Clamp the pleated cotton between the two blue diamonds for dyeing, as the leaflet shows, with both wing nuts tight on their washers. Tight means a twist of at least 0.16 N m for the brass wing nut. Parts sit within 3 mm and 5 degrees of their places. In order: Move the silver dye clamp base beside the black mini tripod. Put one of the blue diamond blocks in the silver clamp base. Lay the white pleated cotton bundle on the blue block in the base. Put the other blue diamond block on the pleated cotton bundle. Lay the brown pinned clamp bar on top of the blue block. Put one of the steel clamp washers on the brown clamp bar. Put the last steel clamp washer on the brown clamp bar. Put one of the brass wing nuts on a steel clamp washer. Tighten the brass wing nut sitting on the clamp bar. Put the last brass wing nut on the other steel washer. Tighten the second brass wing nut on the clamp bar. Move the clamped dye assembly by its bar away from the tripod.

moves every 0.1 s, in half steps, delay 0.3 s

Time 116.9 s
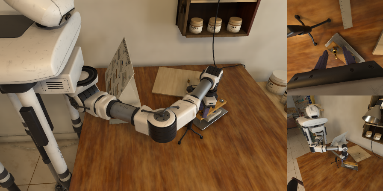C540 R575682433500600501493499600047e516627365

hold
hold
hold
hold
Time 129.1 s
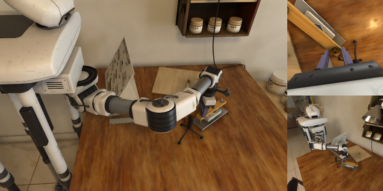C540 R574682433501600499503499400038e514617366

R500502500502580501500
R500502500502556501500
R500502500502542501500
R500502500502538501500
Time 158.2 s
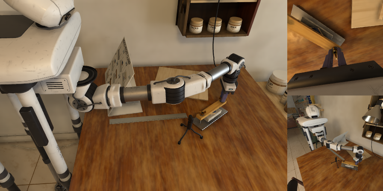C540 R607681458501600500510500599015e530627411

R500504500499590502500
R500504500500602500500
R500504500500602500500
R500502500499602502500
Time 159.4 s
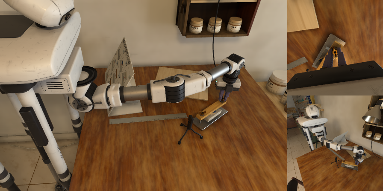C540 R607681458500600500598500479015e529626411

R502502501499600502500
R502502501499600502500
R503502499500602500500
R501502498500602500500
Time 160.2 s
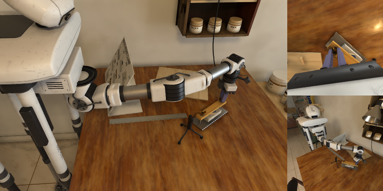C540 R606681458500600501493501400015e529625412

R501500498497586501500
R501500498498562499500
R501502498500542500500
R501500498500534500500
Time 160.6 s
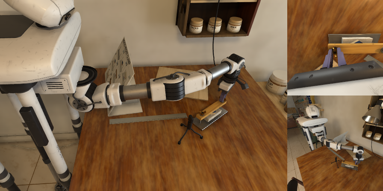C540 R607681458500600501430501429015e529624412

R501500498497532501500
R501500498497532501500
R501502498500534500500
R501502498500554500500
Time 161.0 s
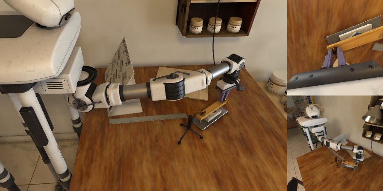C540 R607681458500600501412501453015e529624412

R501500498499580502500
R501500498497572501500
R501500498498538499500
hold
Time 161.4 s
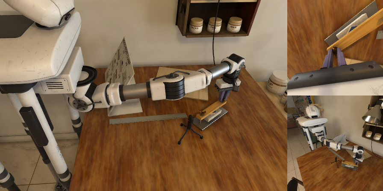C540 R607681458500600501401500484015e529623412

hold
R501500498500500500532
hold
hold
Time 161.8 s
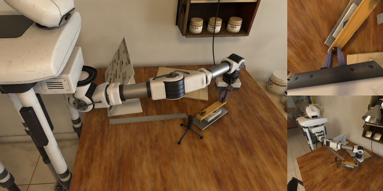C540 R607681458500600501400500510015e529623412

hold
hold
hold
hold
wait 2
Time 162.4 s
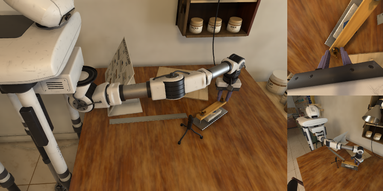C540 R607681458500600501400500510040e529623412

R500500500500472500500
R500500500500430500500
R500500500500400500500
R499500502500390500500
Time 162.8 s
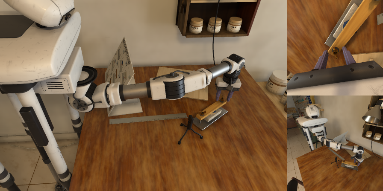C540 R607681458500600501400500508047e529623412

R500500500500388500500
R500500500501388498500
R500500500501388498500
R500500500500390500500
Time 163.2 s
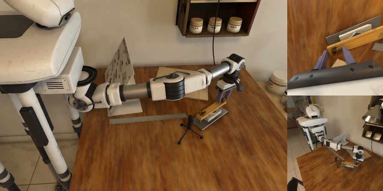C540 R607681458500600500418500443047e529624412

R500500500500390500500
R500500500502388501500
R500500500502388501500
R500500500501388498500
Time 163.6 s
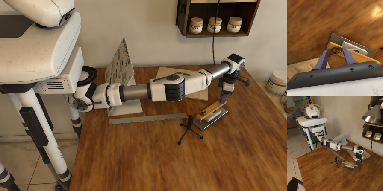C540 R607681458500600500482500402047e529625412

R500500500501390498500
R501500498501390498500
R500500500500388500500
R500500500500388500500
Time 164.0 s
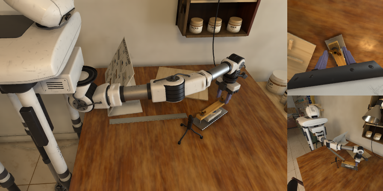C540 R607682458500600500557500418047e529626412

R500500500500388500500
R500500500500390500500
R500500500500390500500
R500500500502388501500
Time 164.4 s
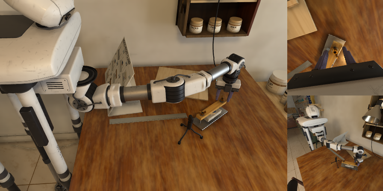C540 R607682458500600500600500491047e529626412

R500500500502388501500
R500500500501388498500
R500500500501390498500
R500500500500390500500
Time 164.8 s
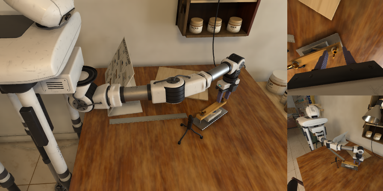C540 R607681458500600500582500557047e530627412

R500500500500416500500
R500500500500458500500
hold
R500500500500498500460
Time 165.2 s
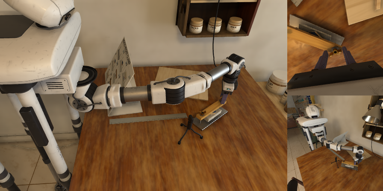C540 R607682458500600500520500598047e530628411

R500500500500500500460
R500500500500500500460
R500500500500502500461
hold
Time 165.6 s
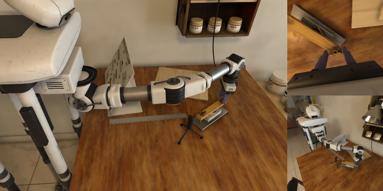C540 R607682458500600500509500600045e530628411

R500500500500528500500
R500500500500570500500
R500500500500602500500
R500500500500612500500
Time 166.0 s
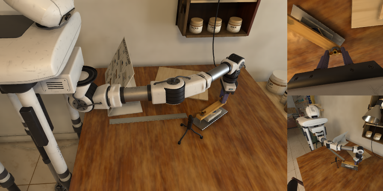C540 R607682458500600500511500599038e530628411

R500500500499614502500
R500500500499614502500
R500500500500614500500
R500500500499614502500
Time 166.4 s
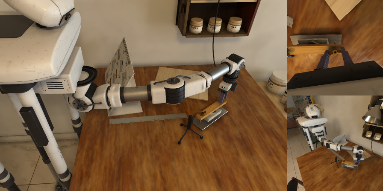C540 R607682458500600500572499569038e530627411

R500500500499616502500
R500500500499616502500
R500500500499614502500
R502500501500614500500
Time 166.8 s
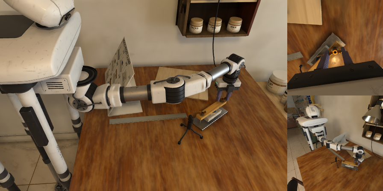C540 R607682458500600500599500485038e529627411

R502500501500614500500
R502500501500614500500
R502500501500614500500
R501500498500614500500
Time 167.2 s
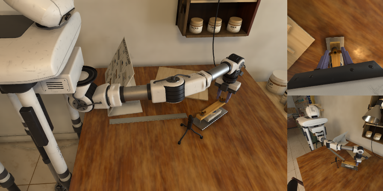C540 R606682458500600500566500425038e529626411

R501500498499614502500
R501500498499614502500
R501500498499614502500
R501502498497614501500
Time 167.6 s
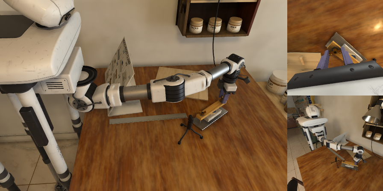C540 R606682458500600500492500400038e529625411

R501502498497614501500
R501502498497614501500
R501502498499614502500
R501502498499614502514
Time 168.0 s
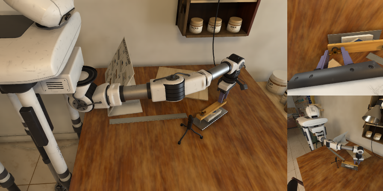C540 R607682458500600501423501436038e529625412

R501502498499588502509
R499502497499544502500
hold
hold
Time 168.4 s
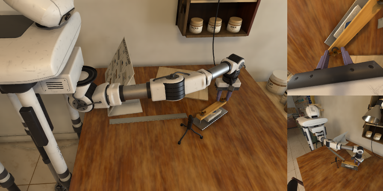C540 R607682458501600501401501510038e529624411

R499500502499472502500
R499500502500430500500
R500500500500400500500
R500500500500390500500
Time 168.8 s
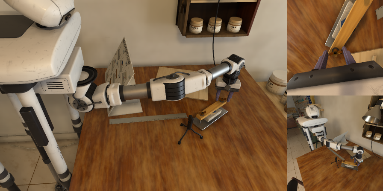C540 R607682458501600501402500520047e529623411

R502498501500388500500
R502500501500388500500
R500500500503388499500
R499500502503388499500
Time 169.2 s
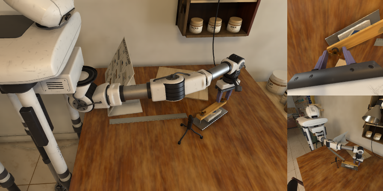C540 R607682458500600500412500453047e529624412

R500500500501388498500
R500500500500388500500
R500500500500388500500
R500500500501390498500
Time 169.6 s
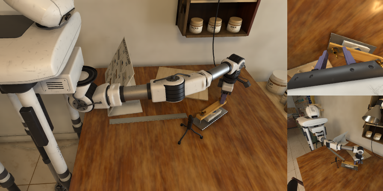C540 R607682458500600501471501404047e529625412

R500500500501390498500
R501500498500388500500
R500500500500388500500
R500500500500388500500
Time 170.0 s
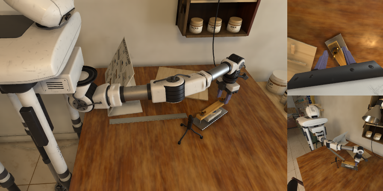C540 R607682458500600500547500412047e529626412

R500500500501388498500
R500500500502388501500
R500500500502390501500
R500500500500390500500
